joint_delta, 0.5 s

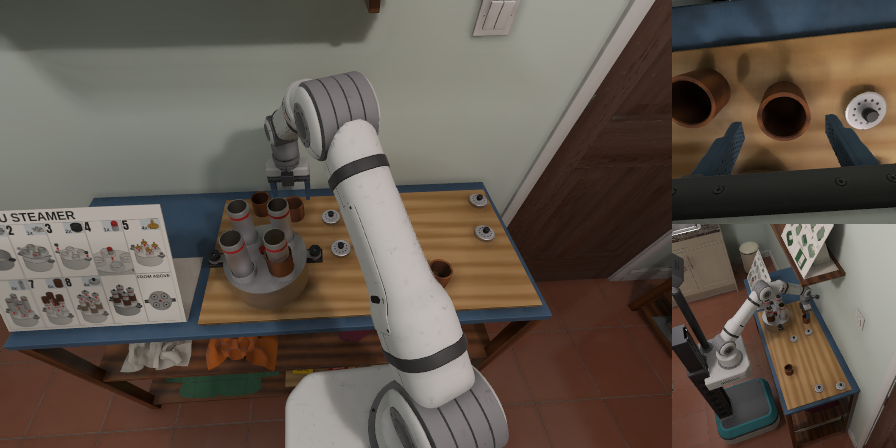R joints -19 50 79 0 51 22, 668 205 99, 0 0 -100, -5 -100 0, 80. Torso joints 506. Base. Camera 0 142 753, 64 -6 -77, -10 -100 0

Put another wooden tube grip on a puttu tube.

R500516500500484500500 B500500500
